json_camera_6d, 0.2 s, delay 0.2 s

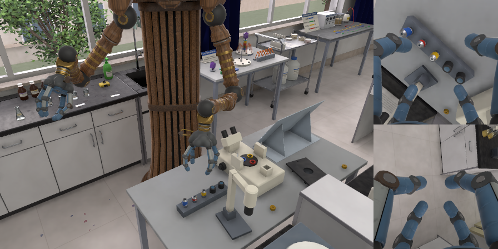R -584 -42 1246, -17 96 -21, -98 -16 9, 50, tips 0 -35 179, 35 0 179, 0 35 179, -35 0 179. L 65 200 1391, -9 97 22, -46 -23 86, 122, tips 0 76 179, 66 0 179, 0 -66 179, -66 0 179. Base. Camera 1073, -2 -85 -52
{"right": {"position": [-0.584, -0.042, 1.246], "rotation": [-0.054, -0.224, -0.973, -0.983, -0.159, 0.091], "gripper": 0.050, "thumb": [0.000, -0.035, 0.179], "index": [0.035, 0.000, 0.179], "middle": [0.000, 0.035, 0.179], "ring": [-0.035, 0.000, 0.179]}, "left": {"position": [0.065, 0.200, 1.391], "rotation": [-0.884, 0.026, -0.467, -0.460, -0.233, 0.857], "gripper": 0.122, "thumb": [0.000, 0.076, 0.179], "index": [0.066, 0.000, 0.179], "middle": [0.000, -0.066, 0.179], "ring": [-0.066, 0.000, 0.179]}, "base": [0.000, 0.000, 0.000]}

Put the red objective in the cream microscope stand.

{"right": {"position": [-0.584, -0.042, 1.247], "rotation": [-0.054, -0.224, -0.973, -0.983, -0.158, 0.091], "gripper": 0.050, "thumb": [0.000, -0.035, 0.179], "index": [0.035, 0.000, 0.178], "middle": [0.000, 0.035, 0.178], "ring": [-0.034, 0.000, 0.179]}, "left": {"position": [0.054, 0.234, 1.366], "rotation": [-0.746, 0.154, -0.648, -0.663, -0.263, 0.701], "gripper": 0.086, "thumb": [0.000, 0.058, 0.179], "index": [0.045, 0.000, 0.179], "middle": [0.000, -0.045, 0.179], "ring": [-0.046, 0.000, 0.179]}, "base": [0.000, 0.000, -0.001]}
